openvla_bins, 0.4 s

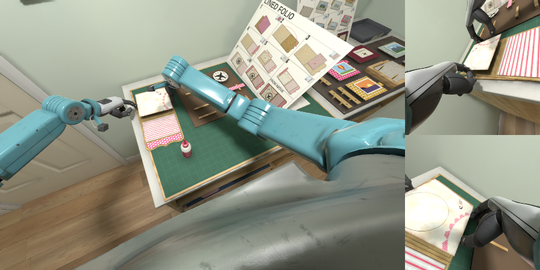R -137 -169 670, -8 53 84, -27 -83 50, 50, tips 15 14 124, 21 79 125, 4 79 125. L -313 -70 623, 3 42 91, -31 86 -39, 0, tips 32 -78 94, 29 -110 121, 5 -40 64. Base. Camera 531, 0 -50 -86

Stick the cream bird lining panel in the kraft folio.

128 131 134 128 128 128 133 128 128 128 128 128 128 128 128 128 128 132 134 128 128 128 0 128 128 128 128 128 128 128 128 128 128 128 128
